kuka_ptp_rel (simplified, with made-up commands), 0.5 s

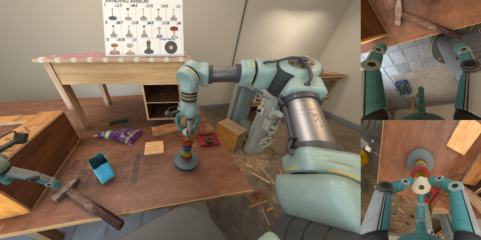R joints 124 44 -115 104 -99 102 -136, 472 -243 968, 1 0 -100, 93 -38 0, 35, tips 0 -24 146, 23 13 146, -22 13 146. L joints 109 56 -85 118 -117 130 -71, 398 269 986, 0 0 -100, 0 -100 0, 142, tips 0 82 147, 71 -41 147, -71 -41 147. Torso joints 245. Base. Head -25 33. Camera 106 -37 1301, 76 -35 -55, -42 -91 0

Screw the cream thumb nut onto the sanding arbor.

R: PTP_REL {A1 -1.12, A2 0.45, A3 -0.01, A4 1.11, A5 -0.63, A6 -1.20, A7 1.31}
R: GRIP(20.0)
